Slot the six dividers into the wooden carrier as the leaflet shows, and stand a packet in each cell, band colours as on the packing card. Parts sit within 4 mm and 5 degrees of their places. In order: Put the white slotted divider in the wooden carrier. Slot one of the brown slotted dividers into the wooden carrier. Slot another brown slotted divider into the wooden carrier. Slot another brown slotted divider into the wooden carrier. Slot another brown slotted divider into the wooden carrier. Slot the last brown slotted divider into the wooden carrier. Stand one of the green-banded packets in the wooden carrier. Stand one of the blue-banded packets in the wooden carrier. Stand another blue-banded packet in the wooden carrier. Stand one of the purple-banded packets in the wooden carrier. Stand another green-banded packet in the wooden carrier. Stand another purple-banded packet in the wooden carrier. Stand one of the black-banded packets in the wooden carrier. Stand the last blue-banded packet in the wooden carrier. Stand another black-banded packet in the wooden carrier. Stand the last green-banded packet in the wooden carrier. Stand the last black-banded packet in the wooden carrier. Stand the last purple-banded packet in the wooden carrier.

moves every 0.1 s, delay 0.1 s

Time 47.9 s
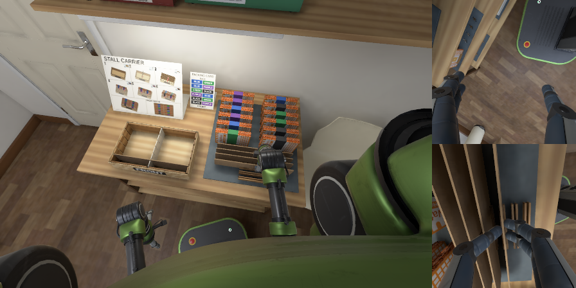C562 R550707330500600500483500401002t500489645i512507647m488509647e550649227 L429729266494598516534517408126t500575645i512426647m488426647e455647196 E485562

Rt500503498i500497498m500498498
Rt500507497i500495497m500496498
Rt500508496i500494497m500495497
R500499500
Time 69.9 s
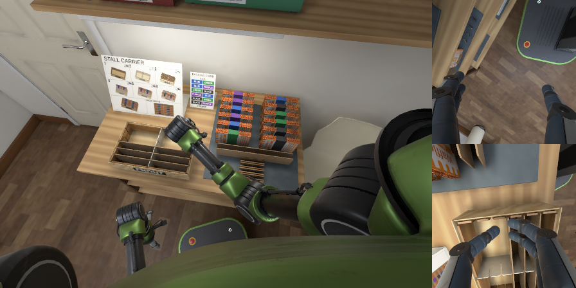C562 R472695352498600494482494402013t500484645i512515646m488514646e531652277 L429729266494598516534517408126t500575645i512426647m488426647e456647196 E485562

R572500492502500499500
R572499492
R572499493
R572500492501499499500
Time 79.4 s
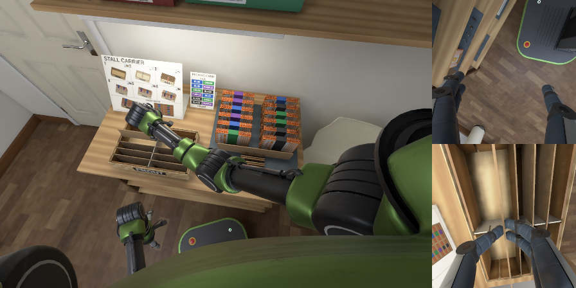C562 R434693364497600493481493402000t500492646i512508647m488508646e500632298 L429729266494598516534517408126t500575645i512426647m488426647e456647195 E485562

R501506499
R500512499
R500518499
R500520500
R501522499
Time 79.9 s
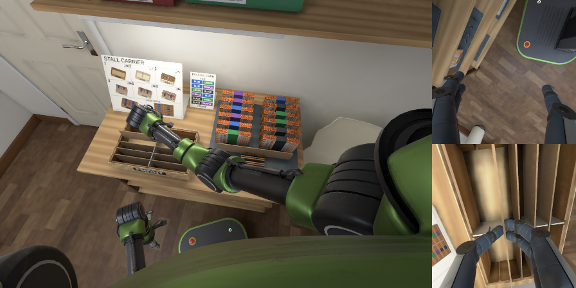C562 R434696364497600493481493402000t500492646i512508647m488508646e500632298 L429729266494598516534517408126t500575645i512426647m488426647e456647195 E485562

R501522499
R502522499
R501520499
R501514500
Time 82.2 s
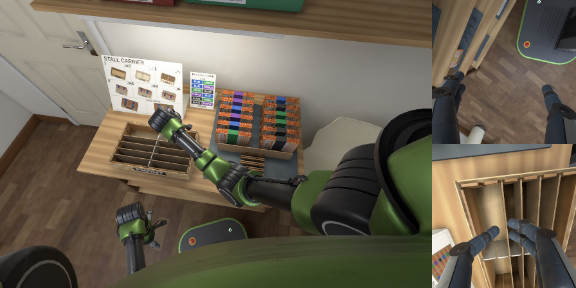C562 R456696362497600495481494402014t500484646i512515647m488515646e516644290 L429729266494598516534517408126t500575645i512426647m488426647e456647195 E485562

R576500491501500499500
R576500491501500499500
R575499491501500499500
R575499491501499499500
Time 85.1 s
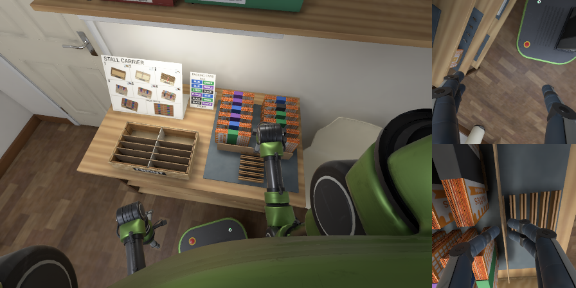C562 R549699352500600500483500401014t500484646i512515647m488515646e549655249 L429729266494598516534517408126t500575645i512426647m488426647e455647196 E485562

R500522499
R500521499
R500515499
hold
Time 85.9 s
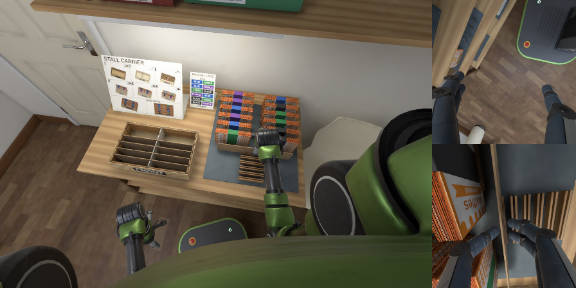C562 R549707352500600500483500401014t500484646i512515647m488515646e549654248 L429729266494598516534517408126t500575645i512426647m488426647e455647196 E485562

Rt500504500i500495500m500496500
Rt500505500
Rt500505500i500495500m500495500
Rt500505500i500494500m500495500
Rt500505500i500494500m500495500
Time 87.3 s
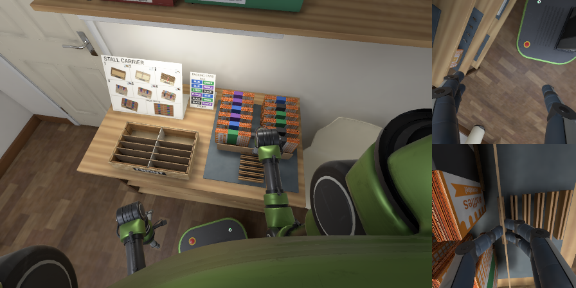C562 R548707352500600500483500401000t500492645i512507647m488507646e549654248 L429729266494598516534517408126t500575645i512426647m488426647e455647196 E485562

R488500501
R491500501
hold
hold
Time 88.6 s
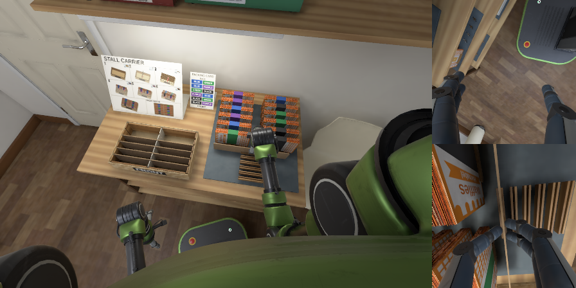C562 R544707352500600500483500401005t500488645i512510647m488511646e550655249 L429729266494598516534517408126t500575645i512426647m488426647e455647196 E485562

Ri500504500
hold
Rt500499500
R502500499
R506500498
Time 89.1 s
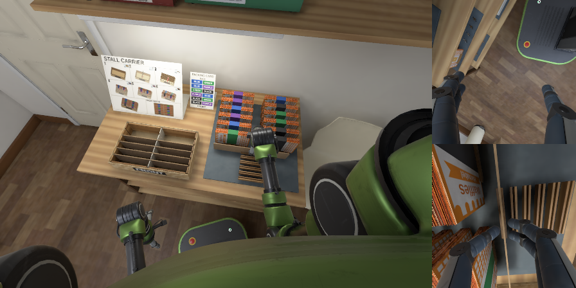C562 R545707352500600500483500401014t500484645i512515647m488515646e550655249 L429729266494598516534517408126t500575645i512426647m488426647e455647196 E485562

R510500498
R513499498
R512499498
hold
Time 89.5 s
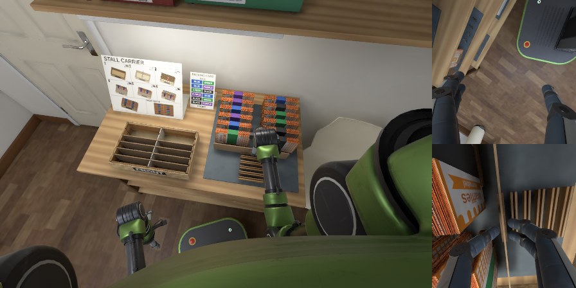C562 R548707352500600500483500401014t500484645i512515647m488515646e549655249 L429729266494598516534517408126t500575645i512426647m488426647e455647196 E485562

hold
hold
hold
Rt500504500i500495500m500496500
Rt500505500i500494500
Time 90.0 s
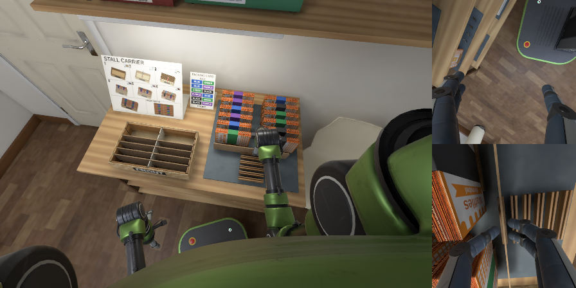C562 R549707352500600500483500401014t500484645i512515647m488515646e549654248 L429729266494598516534517408126t500575645i512426647m488426647e455647196 E485562

Rt500505500m500496500
Rt500505500i500494499m500495500
Rt500505500i500494499
Rt500505500i500495500m500495500
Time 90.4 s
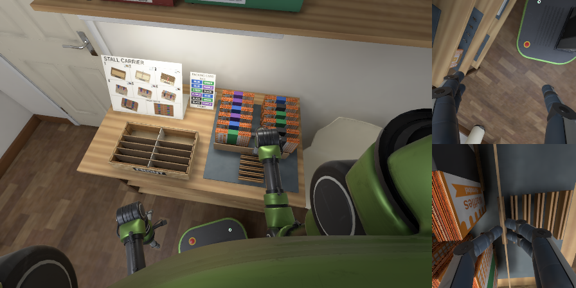C562 R549707352500600500483500401002t500490646i512509647m488510646e549654248 L429729266494598516534517408126t500575645i512426647m488426647e455647196 E485562

Rt500500499i500499500m500495500
Rt500503499i500498499m500499500
Rt500506497i500495497m500497498
Rt500510496i500493497m500496497
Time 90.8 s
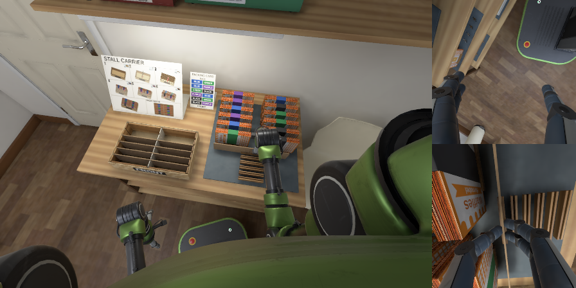C562 R549706352500600500483500401001t500490646i512508647m488507647e549654248 L429729266494598516534517408126t500575645i512426647m488426647e455647196 E485562

R500499499i500493497m500495497
R500491499t500509496m500494497
R500482499
R500471500m500494498
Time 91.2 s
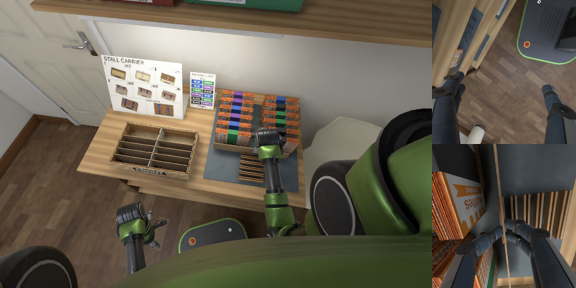C562 R549705352500600500483500401000t500492645i512507647m488508646e549654248 L429729266494598516534517408126t500575645i512426647m488426647e455647196 E485562

R500463500
R499455500
R496452500
R485458502
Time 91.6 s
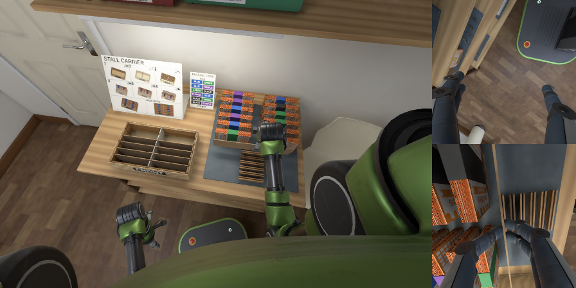C562 R549696352500600500483500401000t500492645i512507647m488508646e549655249 L429729266494598516534517408126t500575645i512426647m488426647e455647196 E485562

R471468504
R455481507499500500500
R443490510
R434496511499500500500
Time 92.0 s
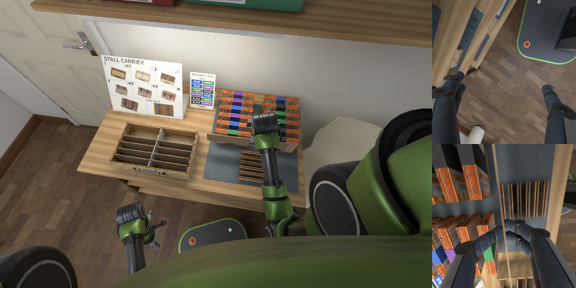C562 R539684354500600500483500401000t500492645i512507647m488508646e549655254 L429729266494598516534517408126t500575645i512426647m488426647e455647196 E485562

R429498512499500500500
R426499512498500500500
R424499513
R424499512498500501500
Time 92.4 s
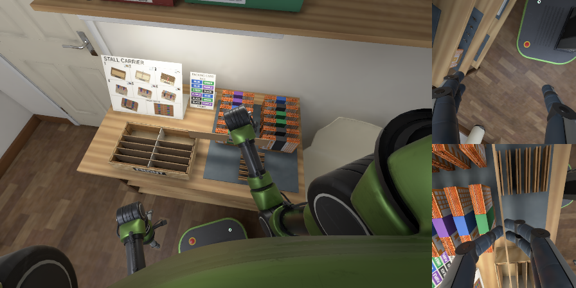C562 R517683358501600498483498401000t500492645i512507647m488508646e547655265 L429729266494598516534517408126t500575645i512426647m488426647e455647196 E485562

R424499512
R424499512
R425499512499500501500
R424499512
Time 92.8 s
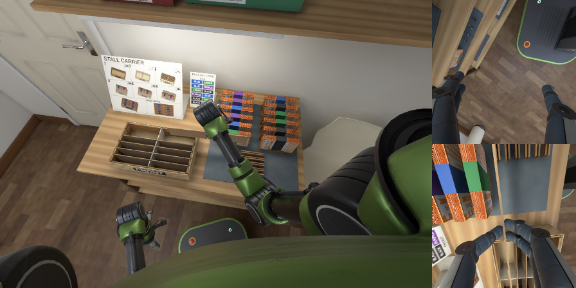C562 R493684362500600497483497401000t500492645i512507647m488508646e538653277 L429729266494598516534517408126t500575645i512426647m488426647e456647196 E485562

R425498513499500501500
R425498512499500501500
R425498512499500501500
R425499512499500501500
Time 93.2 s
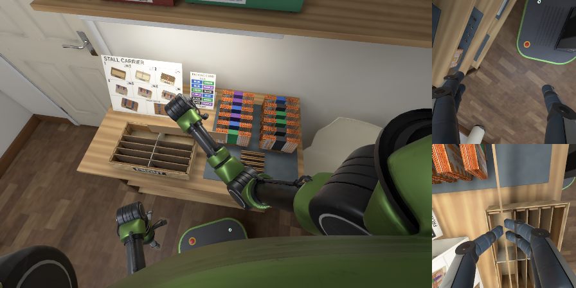C562 R469684367500600495483495402000t500492645i512507647m488508646e524647288 L429729266494598516534517408126t500575645i512426647m488426647e456647195 E485562

R427499512
R433498511499500501500
R441499509
R454503507
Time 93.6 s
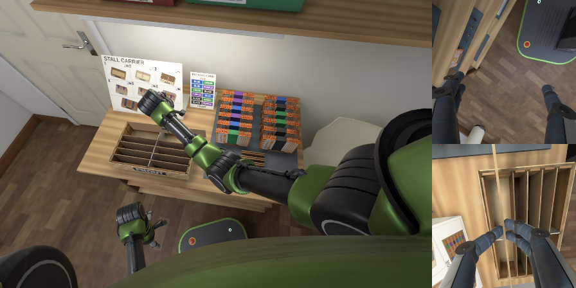C562 R448684371500600494483494402000t500492645i512507647m488508646e508637298 L429729266494598516534517408126t500575645i512426647m488426647e456647195 E485562

R468507505
R482507502
hold
hold
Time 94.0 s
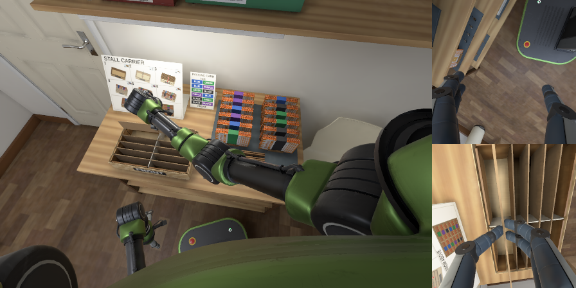C562 R435686373500600493483493402000t500492645i512507647m488508646e499628303 L430729266494598516534517408126t500575645i512426647m488426647e456647195 E485562

R501499499500500501500
hold
hold
R502503500499501501500
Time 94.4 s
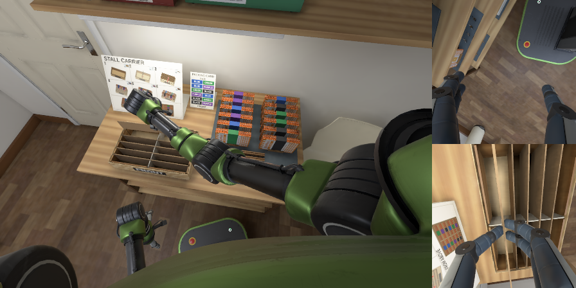C562 R435686373499600493483493402000t500492645i512507647m488508646e498627303 L429729266494598516534517408126t500575645i512426647m488426647e456647195 E485562

R502507501499502501500
R502511501499502501500t500507497i500492497m500493497
R502513500
R502515500
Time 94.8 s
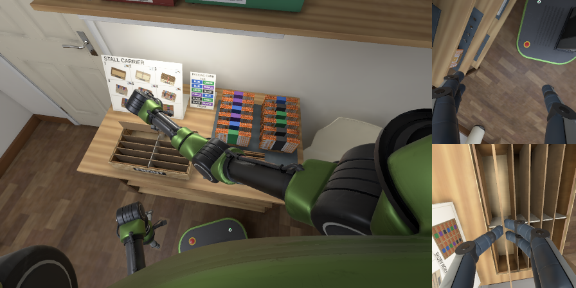C562 R435688373498600492482492402000t500492645i512507647m488508646e498627303 L429729266494598516534517408126t500575645i512426647m488426647e456647195 E485562

R501515499
R501511499
hold
hold
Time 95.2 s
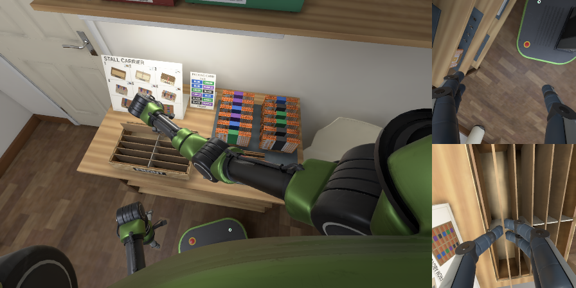C562 R435693373498600492481492402000t500492645i512507647m488508646e498627304 L429729266494598516534517408126t500575645i512426647m488426647e456647195 E485562

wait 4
R503499499
hold
hold
hold
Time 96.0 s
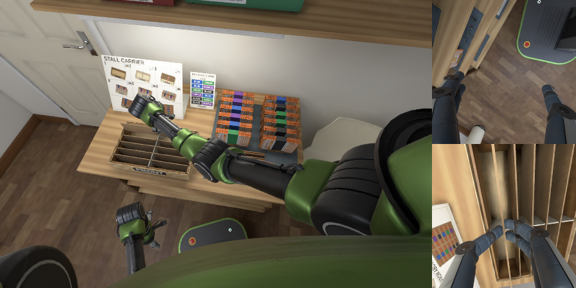C562 R435693373498600492481492402000t500492645i512507647m488508646e498627304 L430729266494598516534517408126t500575645i512426647m488426647e456647195 E485562

hold
R500505500
R500511500500500499500
R500517500
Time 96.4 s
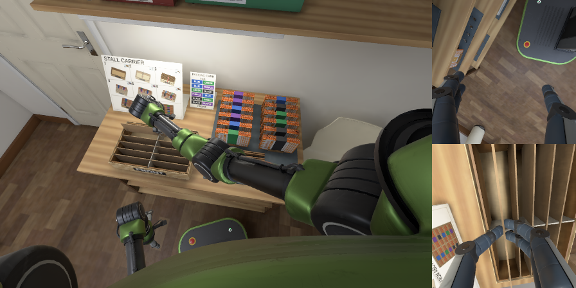C562 R435694373498600492481492402000t500492645i512507647m488508646e498627304 L429729266494598516534517408126t500575645i512426647m488426647e456647195 E485562

R500520499
R501521499
R501522499
R501521499
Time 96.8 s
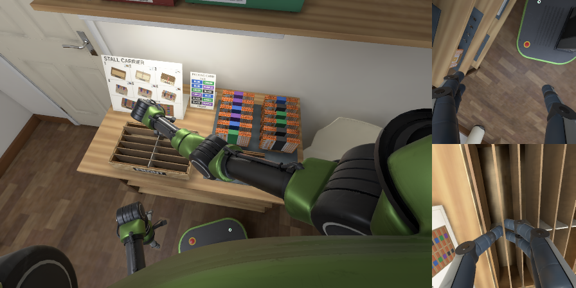C562 R435701373499600492481492402000t500492645i512507647m488508646e497625305 L430729266494598516534517408126t500575645i512426647m488426647e456647195 E485562

R501519499
R501514499
hold
hold
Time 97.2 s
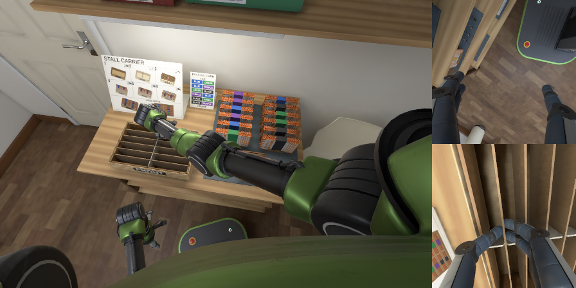C562 R435707373499600492481492402000t500492645i512507647m488508646e495622307 L430729266494598516534517408126t500575645i512426647m488426647e456647195 E485562

hold
R502500499
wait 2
Rt500505498i500494497m500495498
R502499499t500502499i500498499m500498499
Rt500499500i500501500m500501500
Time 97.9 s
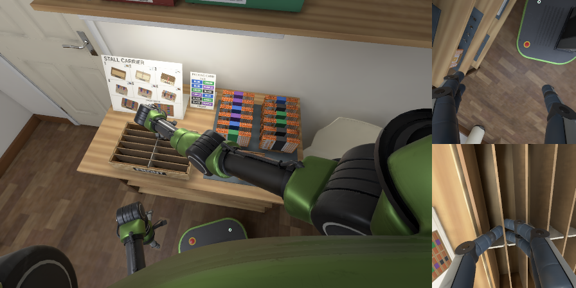C562 R435707373499600492481492402000t500492645i512507647m488508646e495621307 L429729266494598516534517408126t500575645i512426647m488426647e456647195 E485562

R502497499t500498500i500502500m500502500
R501493500t500497500i500503500m500504500
R501487500t500496500i500504500m500504500
R501476499t500495500i500506500m500505500
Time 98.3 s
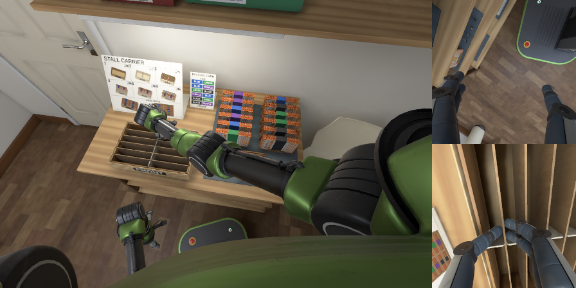C562 R435706373499600492481492402004t500489645i512509647m488510646e495622306 L430729266494598516534517408126t500575645i512426647m488426647e456647195 E485562

R502467499
R503458499
R507453501
R518459503t500499500
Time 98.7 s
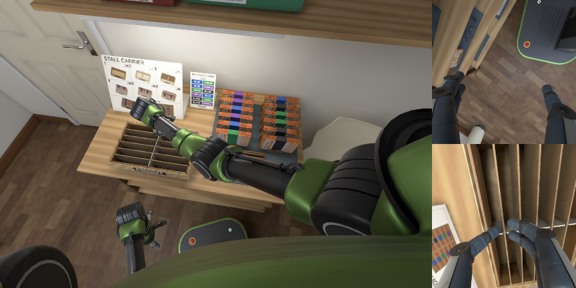C562 R436695373499600492481492402013t500485645i512515647m488514646e497626304 L430729266494598516534517408126t500575645i512426647m488426647e456647195 E485562

R531468507
R546481511500500500500
R556490514501500500500
R563496516
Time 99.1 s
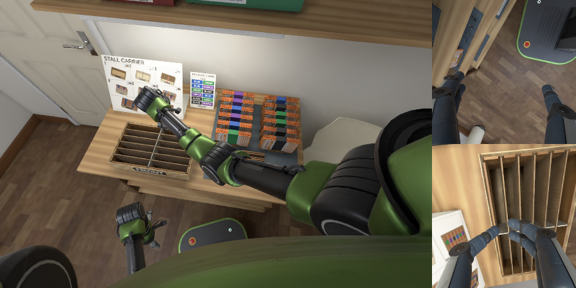C562 R445686376498600493481492402014t500484645i512515647m488514646e504631303 L430729266494598516534517408126t500575645i512426647m488426647e456647195 E485562

R567498517
R569499518502499499500
R570499518
R571499518
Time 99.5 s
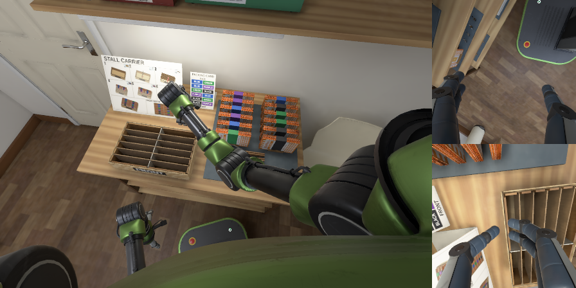C562 R466685381499600494482494402014t500484645i512515647m488514646e515639301 L429729266494598516534517408126t500575645i512426647m488426647e456647195 E485562

R571499518502500500500
R571500518
R570500518502500500500
R570500518
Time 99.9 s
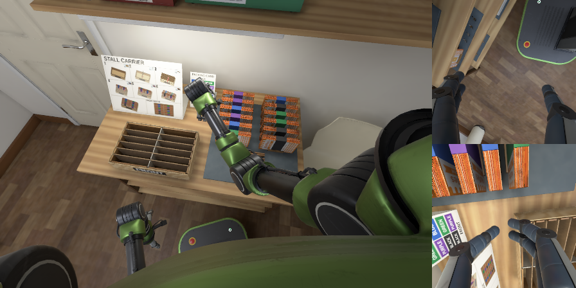C562 R488685387499600496482496402014t500484645i512515647m488514646e526644298 L429729266494598516534517408126t500575645i512426647m488426647e456647195 E485562

R570499518502499499500
R570499518
R570499518502500499500
R569500518502500499500
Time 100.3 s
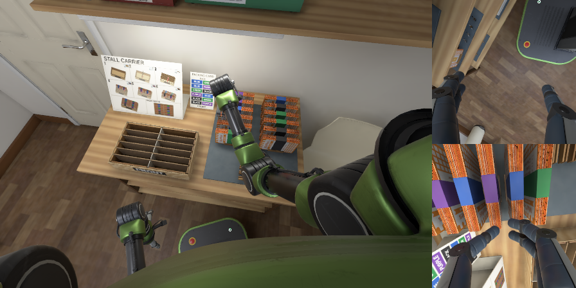C562 R510685393499600497483497402014t500484645i512515647m488514646e535646298 L429729266494598516534517408126t500575645i512426647m488426647e456647195 E485562

R568499517
R563499516
R556499514502499500500
R545499511
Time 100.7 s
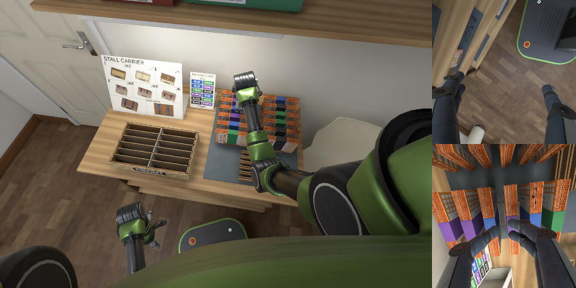C562 R531685399500600498483498402014t500484645i512515647m488514646e542646299 L429729266494598516534517408126t500575645i512426647m488426647e456647195 E485562

R535499509
R522499505501500499500
hold
hold
